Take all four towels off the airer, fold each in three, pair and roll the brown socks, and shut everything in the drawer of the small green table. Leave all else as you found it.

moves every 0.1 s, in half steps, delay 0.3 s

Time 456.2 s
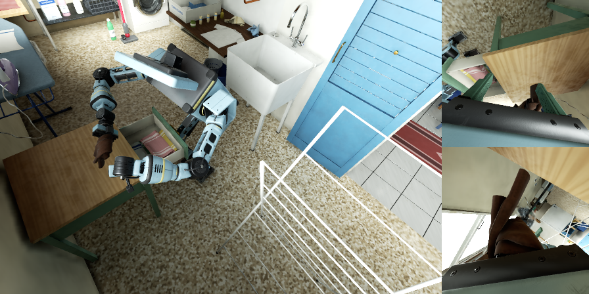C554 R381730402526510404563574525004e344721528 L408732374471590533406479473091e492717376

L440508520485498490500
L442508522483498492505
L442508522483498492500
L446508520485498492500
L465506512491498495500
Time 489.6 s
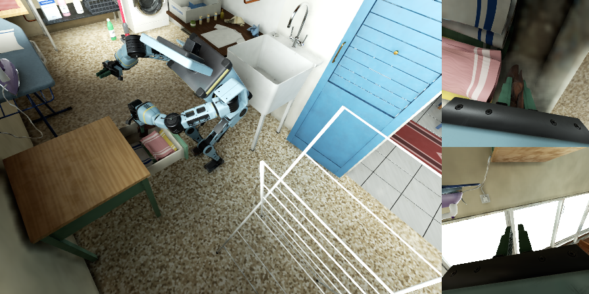C554 R340713521453490412587514452013e402665528 L392800493498600492430505571015e457734457

L494514517503500508500
L495512515503500508500
L497508508502502504500
hold
hold
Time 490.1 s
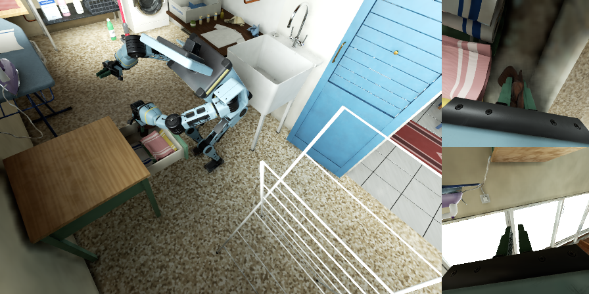C554 R340713521453490412587514452013e402665528 L390803497491599494429498570015e458737458

hold
hold
hold
L500500498
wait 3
L502500502
L504502504500500502500
L509502507
L509502507502500504500
L507504507e501498492
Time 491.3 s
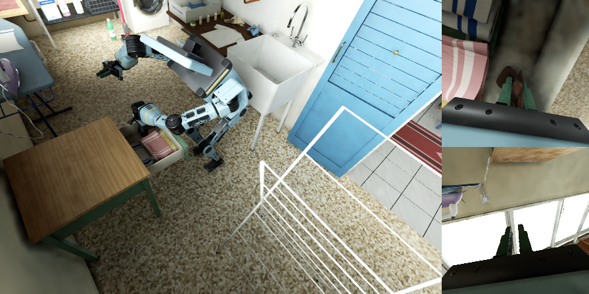C554 R340713521453490412587514452013e402665528 L390804498490599495430497571015e458738458

L507504507500500502500
L507502509500500502500
L509504509500500502500
L507504507500500504500
L507504507
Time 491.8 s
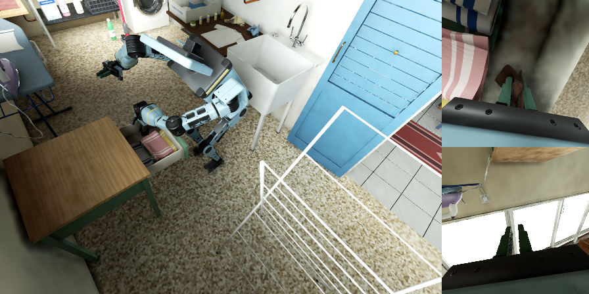C554 R340713521453490412587514452013e402665528 L392805499488599495429494570015e459738456

L507502507502500502500
L507502507502500502500
L507502507
L505502506500502502500
hold
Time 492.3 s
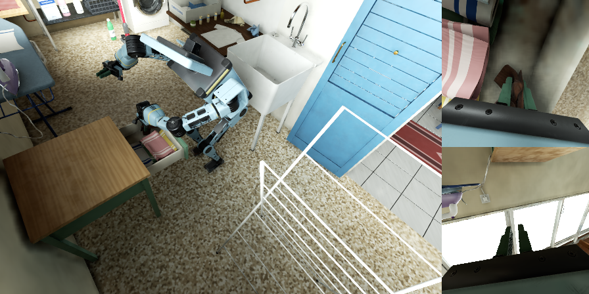C554 R340713521453490412587514452013e402665528 L394806502485599496429492570015e460739455

hold
L500500500502486500500
L500500500502472500500
L500500500502466500500
L500500500502466500500
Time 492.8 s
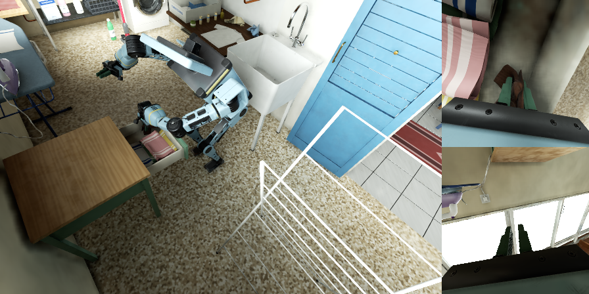C554 R340713521453490412587514452013e402665528 L395806503484599496430491570015e461740454

L500500500502466502500
L502500500502466502500
L502500500504466500500
L500500500504466500500
L500502500502466500504
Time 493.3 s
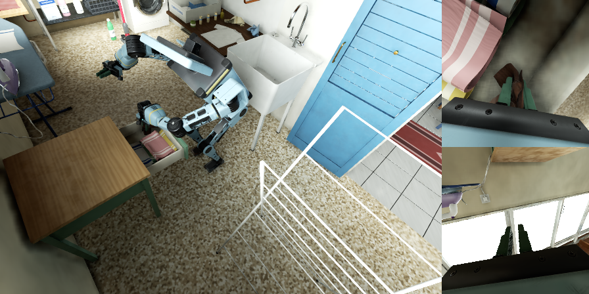C554 R340713521453490412587514452013e402665528 L395806503485599494412490547015e461741456

L500500500502466500505
L500500500504466500500
L500500500504466500507
L500500500502466500500e497500506
L500500502502466500508
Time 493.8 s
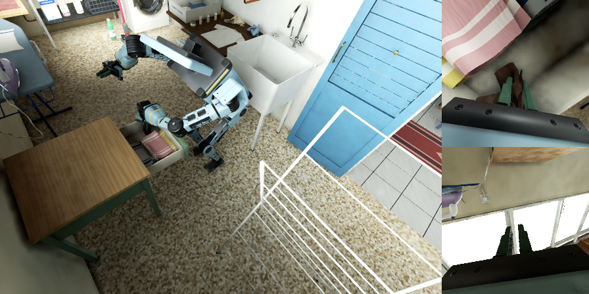C554 R340713521453490412587514452013e402665528 L395806503487599492402489517015e461743458

L500500502502466500500
L500500502504466500509
L500500500504466500500
L500500500502466500510
L500500500502466500500
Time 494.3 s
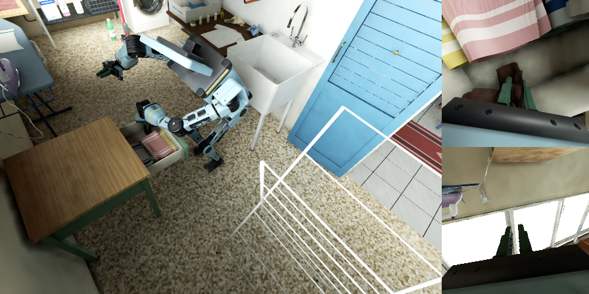C554 R340713521453490412587514452013e402665528 L395806503490599492402489485016e461745460

L502500502502466500495
L502500502502466500500
L500500502502468500495
L500500500504468500497
L500500502504466500500
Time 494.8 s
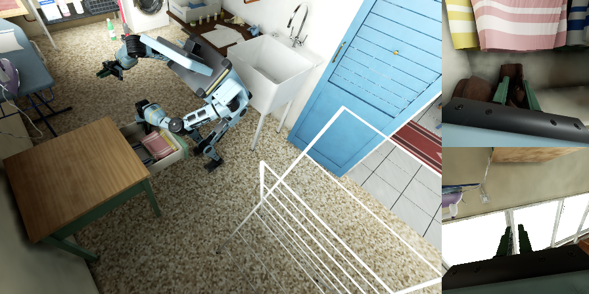C554 R340713521453490412587514452013e402665528 L395806503493599492411490455027e461746462

L500500502502466500500
L498500502502466500503e499498506
L498500502502466500500
L498500502502466500500
L498500504504466500500
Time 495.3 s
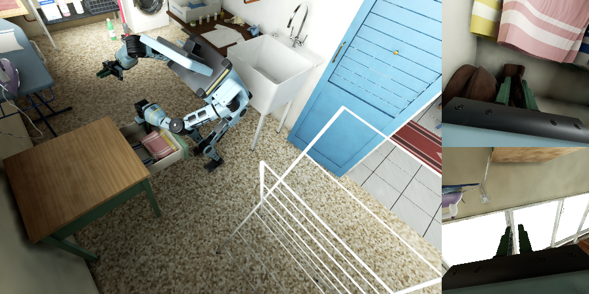C554 R340713521453490412587514452013e402665528 L396806503495600493429491430021e462748464

L496498504504466500504
L497498506502466500500
L495498509502464502500
L493498511504464502500
L493498511504466500504
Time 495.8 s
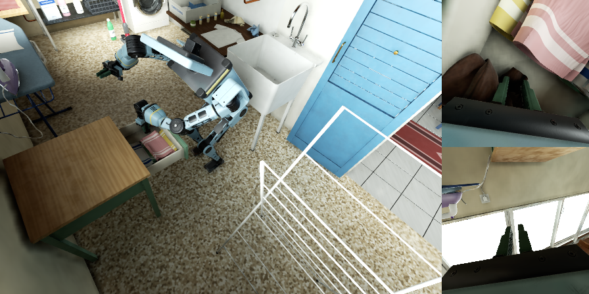C554 R340713521453490412587514452013e402665528 L396807502498600494454494411027e463749464

L493498513504466500500
L492496515502464500503
L490496517502464500500
L490496519502464502504e493494515
L490496521504466502500e491488509
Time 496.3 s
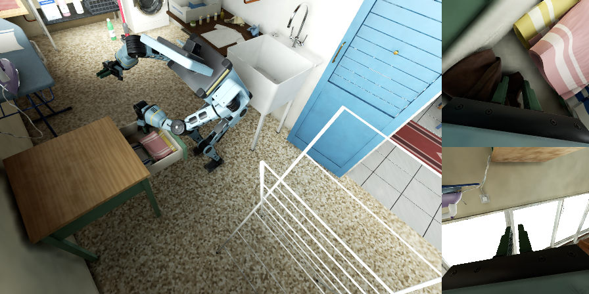C554 R340713521453490412587514452013e402665528 L397807501500600496484496401029e464752465

L488496521504466500505e487484509
L486496522504466500500e488488515
L486494524502468500500
L487494526502480500500
hold
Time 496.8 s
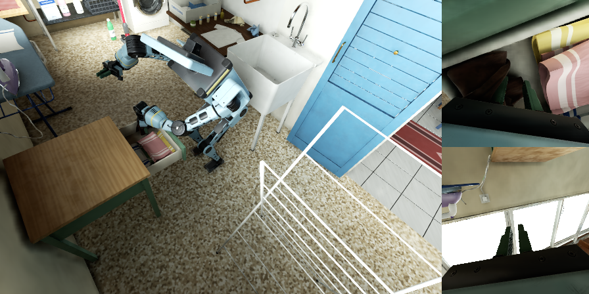C554 R341713521453490412587514452013e402665528 L397807501500600499516499401032e464752464

L487486526
L487478526
L487472526
L487466526500502502500
L487464528
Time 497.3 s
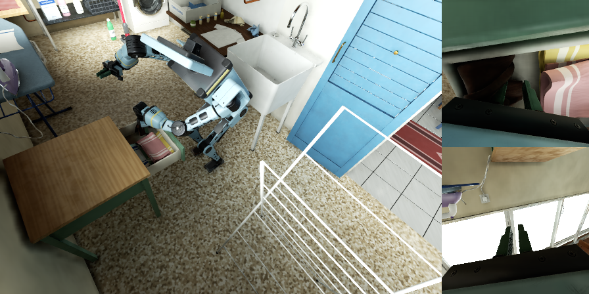C554 R340713521453490412587514452013e402665528 L397807501501600500532500405031e465752464

L487466528
L487466528
L487466528
L487466528
L489464527
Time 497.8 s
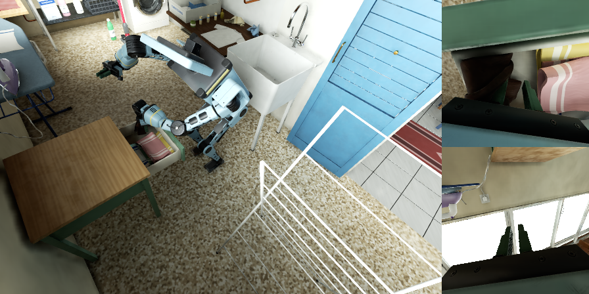C554 R340713521453490412587514452013e402665528 L397803500501600499533499405031e464751463

L489458525
L492456523e484472498
L494458517e481464490
L497458512e484460486
L499458508e486460485
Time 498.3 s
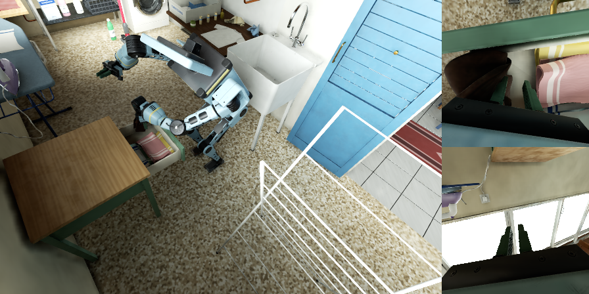C554 R340713521453490412587514452013e402665528 L397795502500600500532500405033e463748463

L502460502e488460481
L502460498e490462481
L502460500e490462483
L502476500e495476488
L502492500
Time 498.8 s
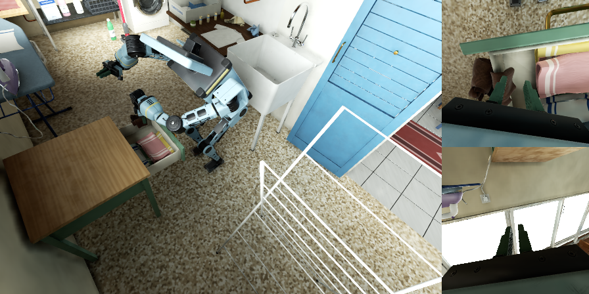C554 R340713522453490412587514452013e402665528 L397784504500600500531500405036e458738459

hold
hold
hold
hold
hold
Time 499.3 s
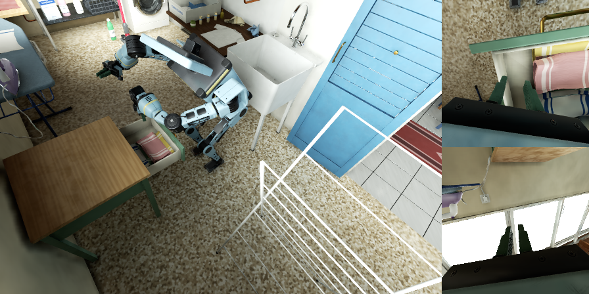C554 R340713521453490412587514452013e402665528 L397779504500600500531500405036e457733456

hold
hold
R495518509507508491503 L504486496
R492536517514516482506 L507474489500498500500e500482482
R492542519516518478500 L509468487500496500500e502476478
R490542519516518478500 L509468489e502472478
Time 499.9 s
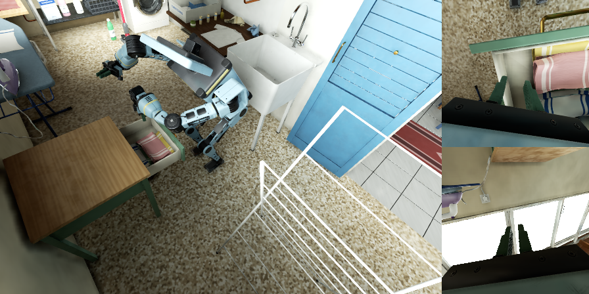C554 R340713521453490412587514452013e402665528 L397779504500600500531500405036e457733456

R490544521516520478500 L507466489502498500500e502474480
R490544521518520478505 L507468489500496500500e502474480
R490542521518518478500e518512478 L509468489500496500500e500474482
R492542521516518478503e518512478 L509468489e502472480
R492544521516520478500e513496493 L509466489500498500500e502472482
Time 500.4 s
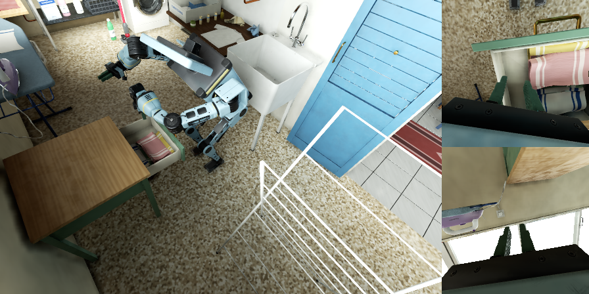C554 R338724526440511421580506440019e405665525 L399771501500600500533500406036e457727451

R492542521518520480503e510482503 L509468489500496500500e500472484
R492542523518518480500e510486503 L509468489e504472483
R497546524518518478506e506490503 L508466485500498500500e506468479
R511560529518512476500 L519460466498498504500e518472460
R526576536519504474506e489530487 L529452447497500508500e530464441
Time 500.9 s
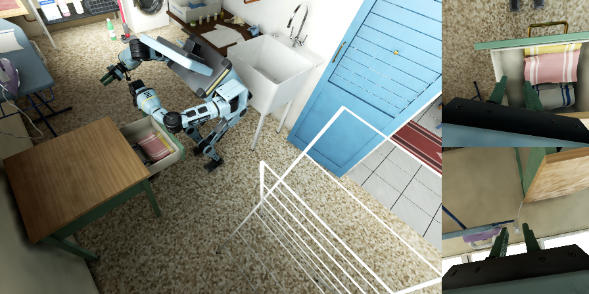C554 R335736532432535436569501428030e409665522 L402762498500600500536500407036e458720446

R534586539521500474500e482544484 L534450436497500510500e539464434
R534584539521500474507e481540490 L533448434497500510500e543458435
R534584539521500474500e479536496 L534448436495500511500e546460439
R534584541521500474506e479538496 L534448436495500511500e549468445
R534584541522500476500e479542496 L533448434495500509500e553458448
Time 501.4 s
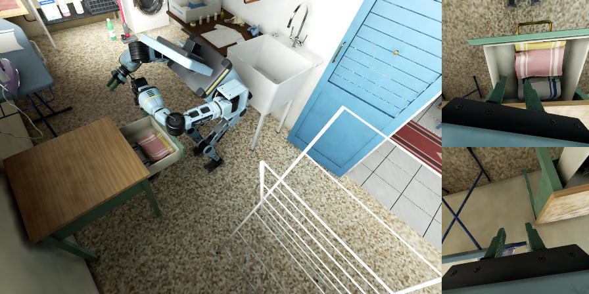C554 R339753540438560450563500422042e407670520 L408750487494600498537501407036e464711434

R534582541522500476506e479544496 L533448434495500509500e557448450
R536584540521500474500e480546498 L534448436497500508500e556460456
R536582540521500474507e482548498 L534448436497500510500e558476458
R536580540521500474500e484552498 L534448436495500511500e558478462
R536580540522500476506e484554500 L533448434495500511500e563478463
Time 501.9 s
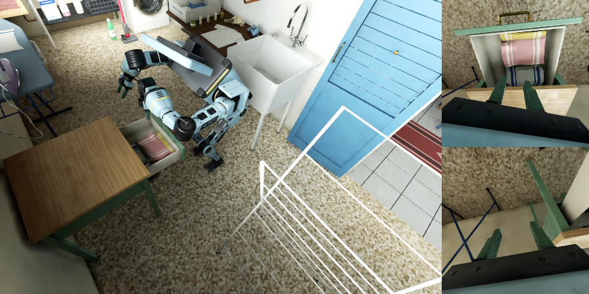C554 R349776551455582464563500422061e401681519 L417736470484599494537500407036e478700419

R537580542522500476500e484556502 L534448436495500511500
R536580540521502474506e486558501 L533450434495500511500
R536580540521502474500e486558505 L533448434495500509500
R534574539520500476500e488554505 L532452440497498508500
R521544526513500487500e494538505 L518468464
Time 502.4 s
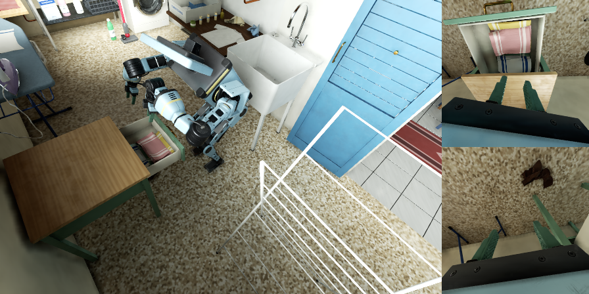C554 R359798562477595481563500423074e396695520 L426722452474596491537501407036e494694408

Re500512500 L507490487498500502500
R500500500
hold
hold
hold
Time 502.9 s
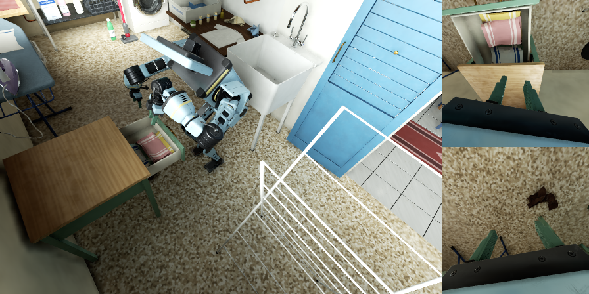C554 R365813570493600494563500422080e393706521 L432712441468594488537501407036e506691403

hold
R498498498
hold
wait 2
B500499500
B501495500
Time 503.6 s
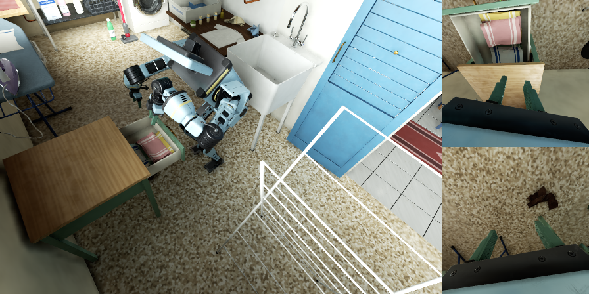C554 R365812569493600494563500422080e393706521 L432712441468594488537500407036e506691403

B501490500
B502484500
B502479500
R500502500 B502474500
B502471500
B503468499
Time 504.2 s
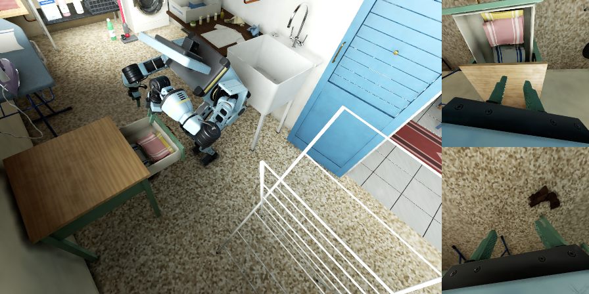C554 R362812573493600494563500422080e391706523 L429712444468594488537501407036e503691406

B503466499
B503464500
B504463500
B504464500
B503465500
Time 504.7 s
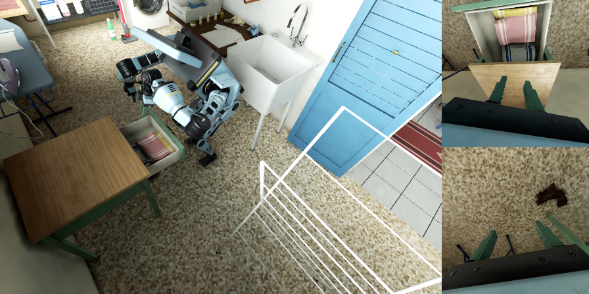C554 R350813585493600494563500422080e379706535 L416713456468594488537501407036e492691418

B503467500
B503470499
R500500500 B502474499
B502478500
B502482500
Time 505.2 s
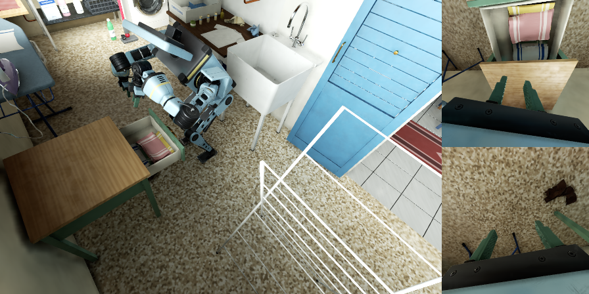C554 R337813599493600494563500422080e366706549 L403712470468594488537500407036e478691432

B501487500
B500493500
hold
hold
hold
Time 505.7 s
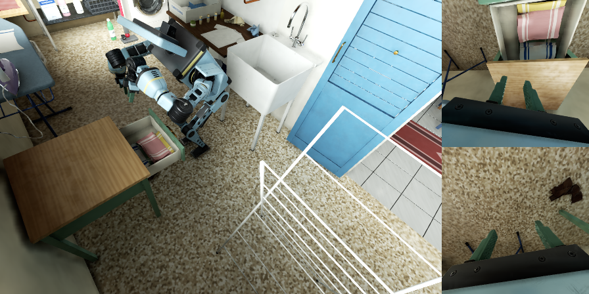C554 R330813606493600494562500422080e358706557 L396712478468594488537500407036e470691440

hold
hold
hold
R505534508498500502500 L499476486497500506500
R512570515 L497452472493500515500
R514586521498500502500e501592510 L498440466494500517500
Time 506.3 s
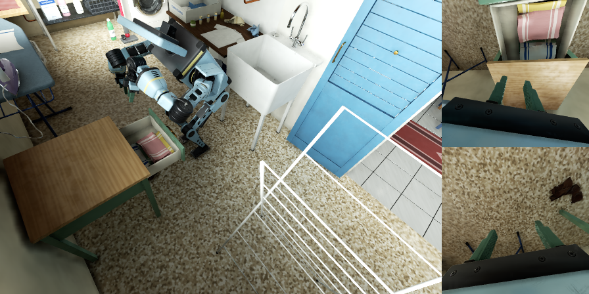C554 R330813606493600494562500422080e358706558 L396712478468594488537500407036e470691440

R514584519496500504500e511596509 L498442466494500517500
R514582517e521600510 L498442466492500517500
R514582517496500504500e524596514 L498440466492500517500
R514582517496500504500e530596517 L498442466494498517500
R514582519496500504500e531590523 L498442466494498517500
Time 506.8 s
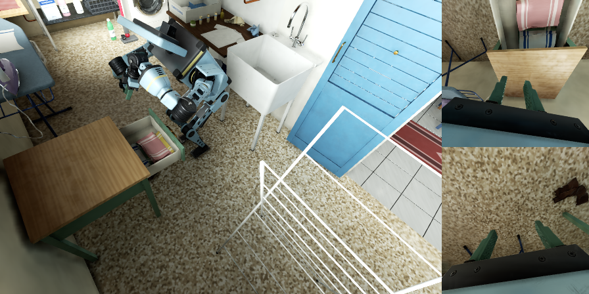C554 R332829610491599493563500422080e358723560 L396701471457589484537500407036e474688439

R514582519e535586528 L498442464492500519500
R512576517498500502500e531576531 L499446468492500517500
R509548509498500502500 L498466480
L499488494
L500498500500500502500
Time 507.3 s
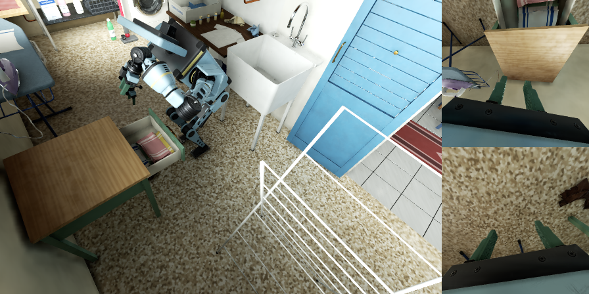C554 R336851615488599490563500422080e365748566 L395685462444580478537500407036e480684439

hold
L500502500500500500500
hold
hold
hold
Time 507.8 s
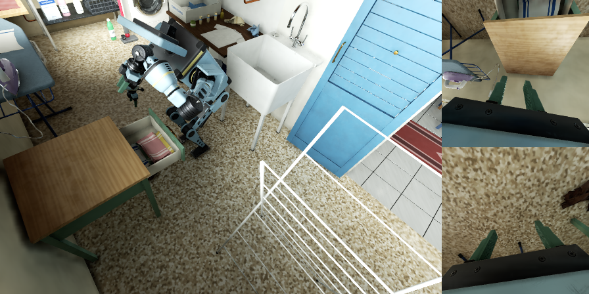C554 R337857616487599489563500422080e368754568 L395681459440576476537500407036e481683439

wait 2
Re512510499
Re534526494
Re548538495 L500502500
Re554542496
R500502498e554542500
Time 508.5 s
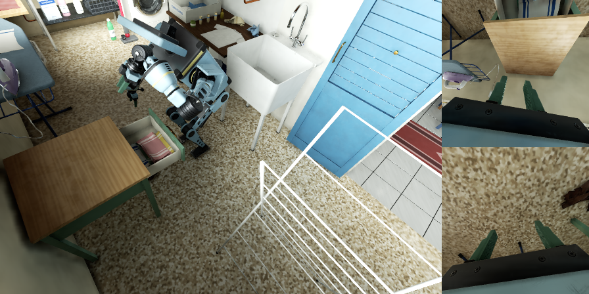C554 R337857616487599489563500422080e369755568 L395681460440577476537500407036e481683439

Re553542507
Re553540511
R502500500e552538515
Re550536519
Re549536523
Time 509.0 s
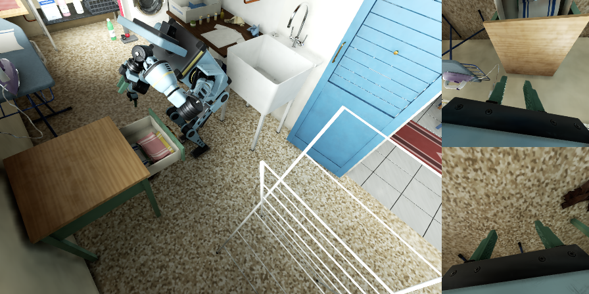C554 R336857616487599490563500422080e383765567 L395681460440577476537500407036e481683439

R502502498e547536525
Re537526522
hold
hold
hold
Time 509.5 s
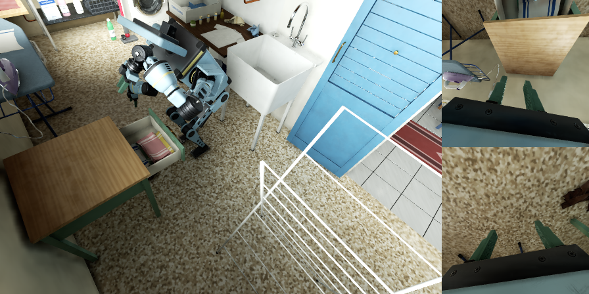C554 R337857616487599490563500422080e396775573 L395681460440577476537500407036e481684439

hold
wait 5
R492524483
R485546467
R482556460498498500500
R480554460
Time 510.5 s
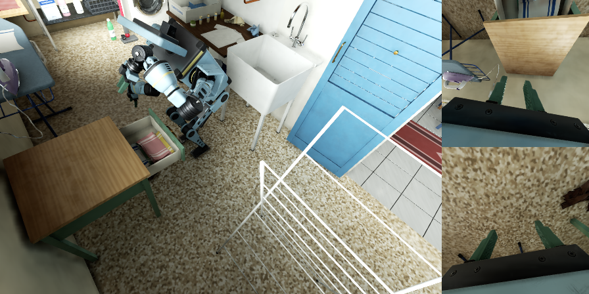C554 R337857616486599490563500422080e398776574 L395681460440577476537500407036e481683439

R480554460
R480552462
R482552460e474502517
R482550464
R488530477
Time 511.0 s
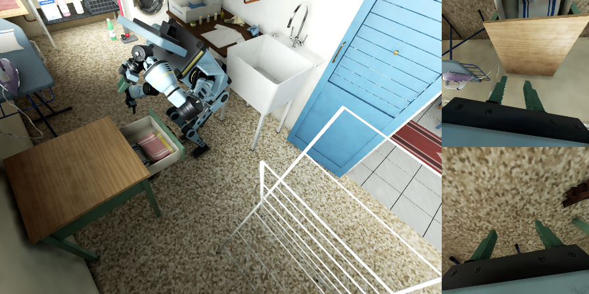C554 R331871607487598489563500422080e395777578 L395681460440577476537500407036e481683439

hold
hold
hold
hold
hold
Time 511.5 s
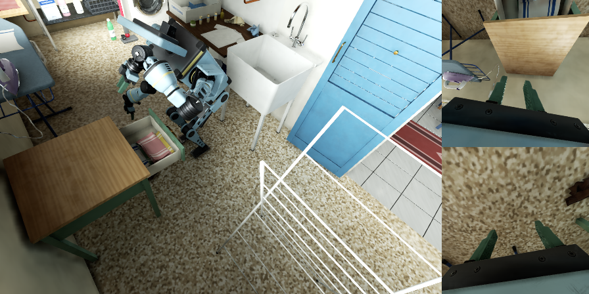C554 R328881599486598489563500422080e390778582 L395681460440577476537500407036e481683439

hold
R502502500
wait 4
Re514512515
Re525518524
R502502502e525520528
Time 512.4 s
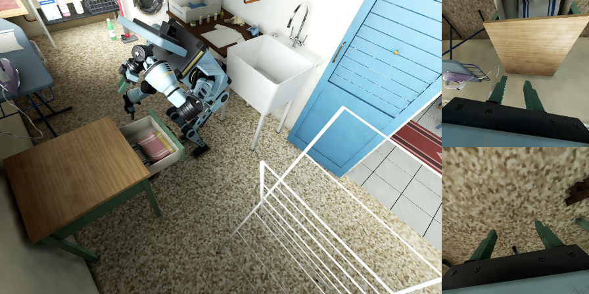C554 R328881599486598489563500422080e390778582 L395681460440577476537500407036e481683439

Re523518528
Re521518528
Re519516530
R500500502e519516532
Re517514532
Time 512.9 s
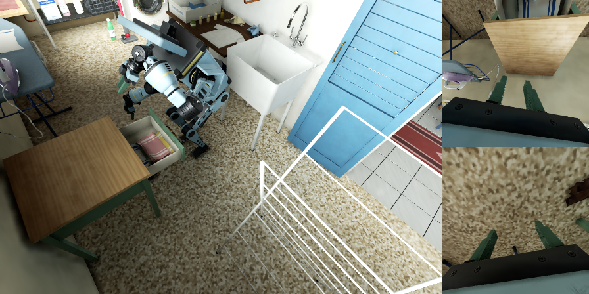C554 R328881600487598489563500422080e395782587 L395681460440577476537500407036e481683439

R502500500e516514535
Re512510535
hold
hold
L500500500
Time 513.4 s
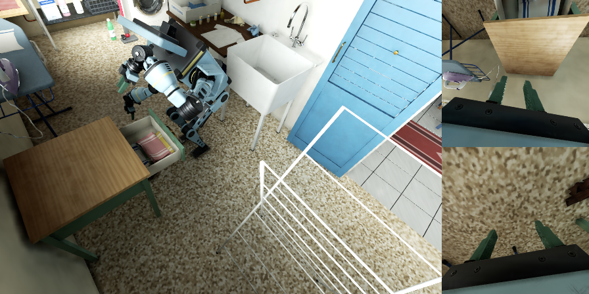C554 R328881600486598489563500422080e400786596 L395681460440577476537500407036e481683439

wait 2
Re501504512
Re505508528
R502502502e506510540
Re504508542
Re503508544
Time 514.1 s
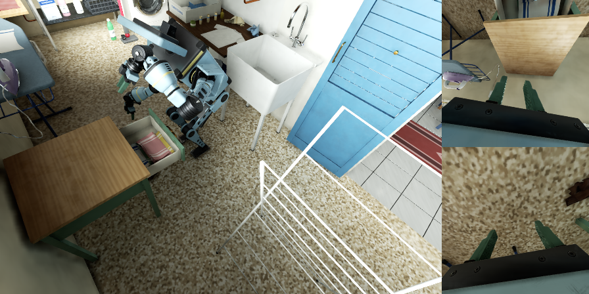C554 R328881599486598489563500423080e401787599 L395681460440577476537500407036e481683439

R500500502e501506546
Re497504547
Re495500545
Re491498545
Re489498545
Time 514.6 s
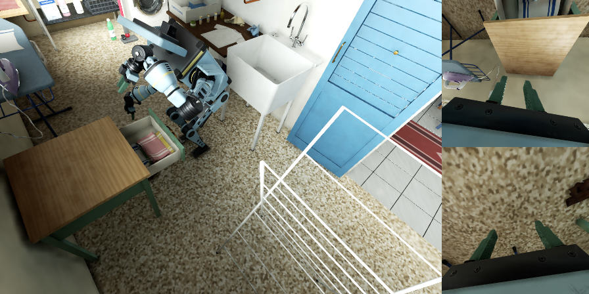C554 R328881600486598489563500423080e403789610 L395681460440577476537500407036e481683439

R500500502e486496544
Re484494542
R500500500500500500500e480492540
Re478490539
R500500502e476488539
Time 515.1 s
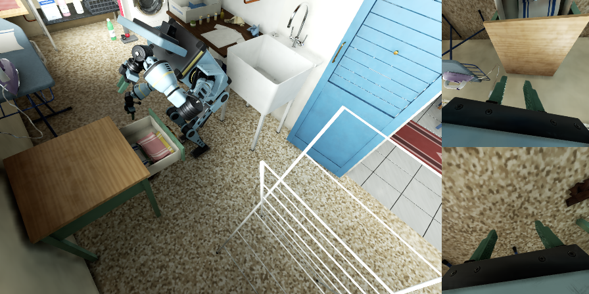C554 R328881600486598489563500423080e400788622 L395681460440577476537500407036e481683439

R504498498e479488534
R523492473e506498517
R547486445e532510501
R559484431
R557484432 L500500500
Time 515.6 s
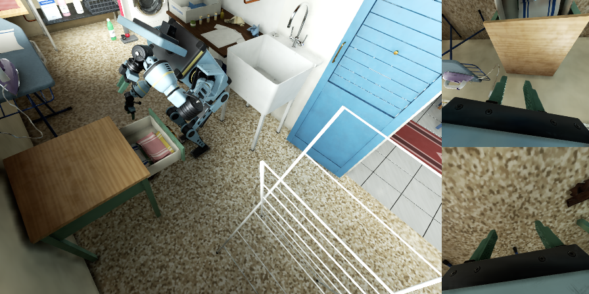C554 R328881599486598489563500423080e395785633 L395681460440577476537500407036e481683439

R557484434
R557484434
R559484431
R557484432500502498500
R559484433
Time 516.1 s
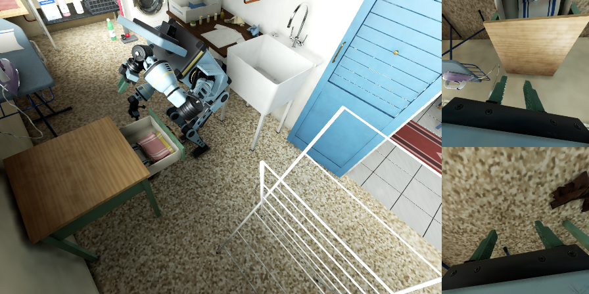C554 R342877583486598489563500423080e405788630 L395681460440577476537500407036e481683439

R557484434500500500500
R559484431
R557482432
R557482434
R554484438
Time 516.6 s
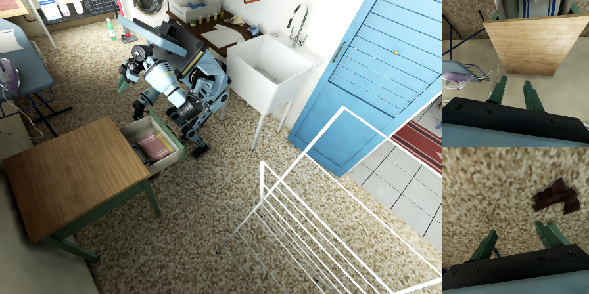C554 R358873565487598489563500422080e416790623 L395681460440577476537500407036e481683439

R534490460
hold
hold
hold
hold
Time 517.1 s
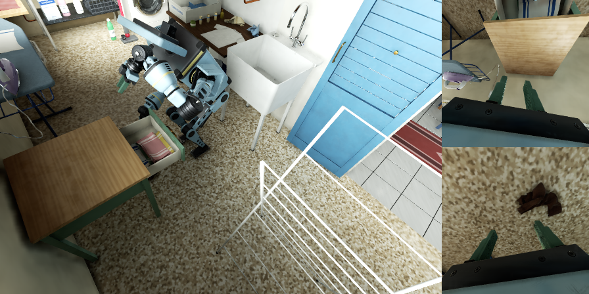C554 R372869549487598489563500422080e424790614 L395681460440577476537500407036e481683439

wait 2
R500502500
hold
L500502500
hold
R500502500 L500502500e494510499
